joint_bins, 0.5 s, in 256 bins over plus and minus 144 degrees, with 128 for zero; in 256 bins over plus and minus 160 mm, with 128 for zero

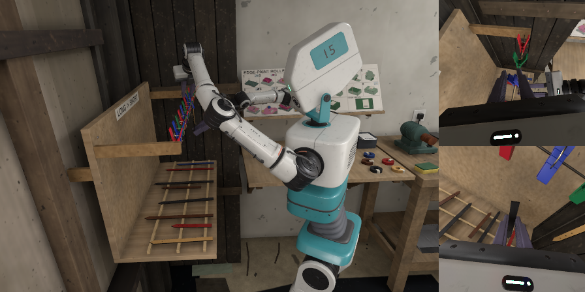R joints 107 28 -90 98 -110 47 26, 605 47 1211, 66 55 -52, 73 -63 26, 17. L joints 126 16 -83 48 -73 83 2, 629 57 1389, 52 -42 -74, -62 -79 1, 26. Torso joints 401. Base. Camera -183 1013 1658, 52 -76 -39, -84 -55 -5

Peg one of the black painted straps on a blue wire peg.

129 125 131 127 126 134 146 0 128 128 128 128 128 128 128 24 128 128 128 128
